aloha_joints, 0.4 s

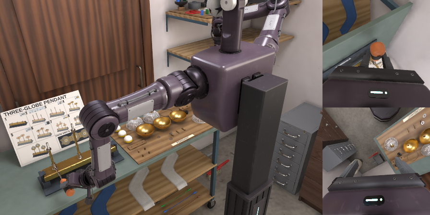R joints -24 129 23 109 -76 32 156, 423 -368 365, -7 -3 -100, 48 88 -6, 110. L joints 26 93 -100 98 38 -32 55, 351 620 99, 69 48 -54, -1 75 66, 33. Torso joints 856. Base. Camera -572 752 933, 72 -50 -49, -59 -81 -4
[0.459, 1.630, -1.753, 1.709, 0.660, -0.560, 0.967, 0.30, -0.416, 2.255, 0.396, 1.898, -1.320, 0.557, 2.728, 1.00, 0.856, 0.000, 0.000, 0.000]

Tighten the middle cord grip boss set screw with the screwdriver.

[0.449, 1.601, -1.759, 1.702, 0.719, -0.617, 0.893, 0.00, -0.419, 2.257, 0.396, 1.895, -1.318, 0.558, 2.727, 1.00, 0.856, 0.000, 0.000, 0.000]
